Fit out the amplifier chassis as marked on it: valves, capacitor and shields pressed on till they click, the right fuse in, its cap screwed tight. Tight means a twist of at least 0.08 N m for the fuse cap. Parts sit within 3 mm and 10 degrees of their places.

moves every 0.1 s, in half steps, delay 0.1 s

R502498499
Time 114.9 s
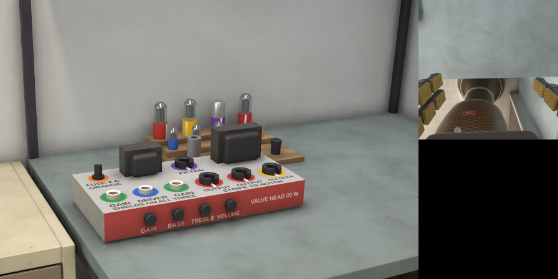C518 R618556537500600501589499546132e639423457

B502504500
B506515500
B511530499
B516544499
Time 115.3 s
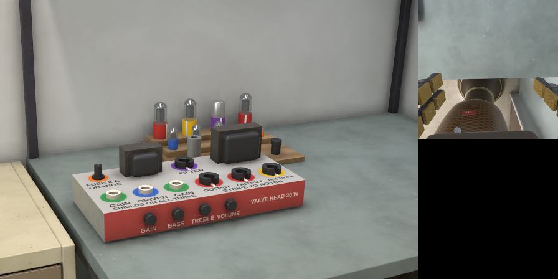C518 R616556537500600500589500546132e636423457

B519554499
B521558499
B521557499
R509496498 B519550499
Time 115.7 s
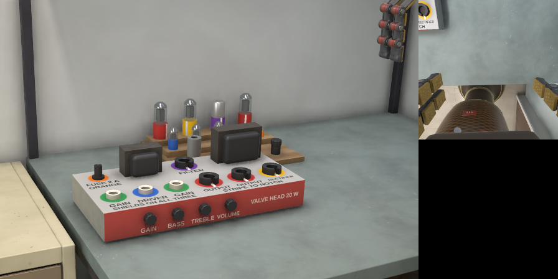C518 R592557534501600500589499546132e616424454

B514539499
B509524499
hold
hold
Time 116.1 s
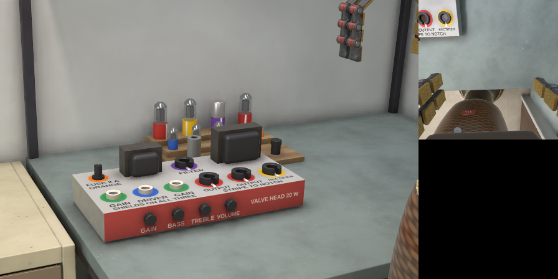C518 R577557532501600501589499546132e599423452

hold
hold
hold
hold
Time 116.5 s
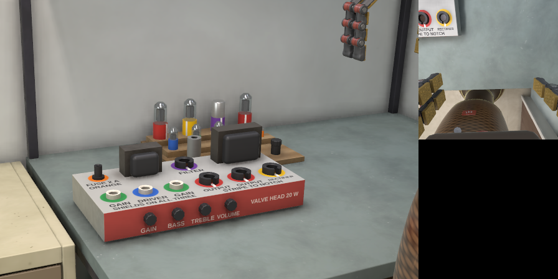C518 R579556533500600500589500545132e598423452

hold
hold
hold
R492506521502502501460
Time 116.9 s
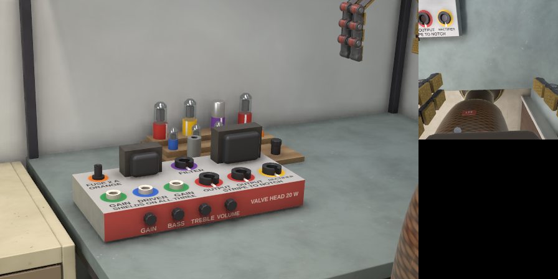C518 R578557533501600500589499546132e598423452

R479516546502504501460
R466528574502506501460
R458534588503508503500
R456536594505508503460
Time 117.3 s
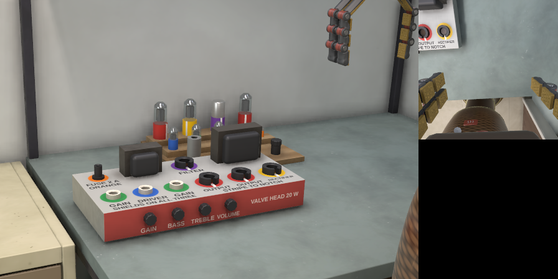C518 R573561543501600501590499543124e596426461

R457536592507508504460
R457534592507508504460
R456534594507508504460
R456534596508508502460
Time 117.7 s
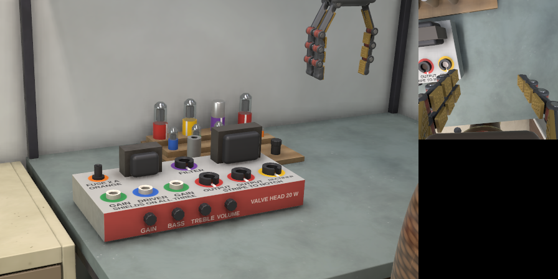C518 R564568562499600504593500537088e590434478

R456536596508508502462
R454534595508508502500
R454534595505508503500
R454534595505508503500
